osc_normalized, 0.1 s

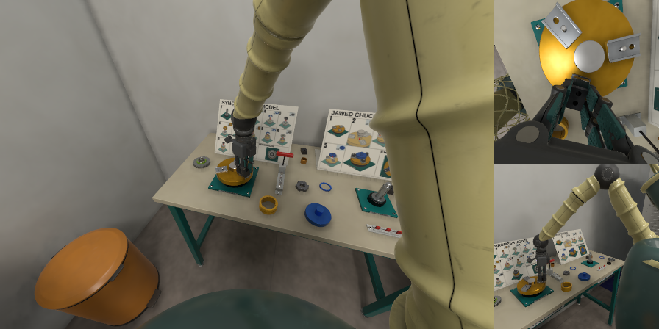R 663 32 104, 1 0 -100, 74 -68 1, 26. Base. Camera 134 3 567, 77 3 -64, 3 -100 0

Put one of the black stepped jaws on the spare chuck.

[-0.001, -0.001, -0.014, 0.000, 0.000, 0.000, 1.00, 0.000, 0.000, 0.000]
